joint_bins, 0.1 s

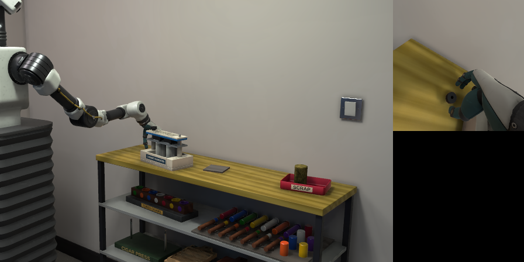R joints 45 -2 47 -15 -58 23, 677 -247 48, 0 0 -100, 95 -32 0, 54, tips 14 13 124, 24 81 126, 6 81 125, -10 40 66, -21 39 60. Torso joints 443. Base. Camera -1234 -1573 567, 86 48 -19, 49 -87 2

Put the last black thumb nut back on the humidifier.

128 128 127 128 129 128 126 129 132 128 128 124 128 128 124 128 128 128 128 128 128 128 128 128 128 128
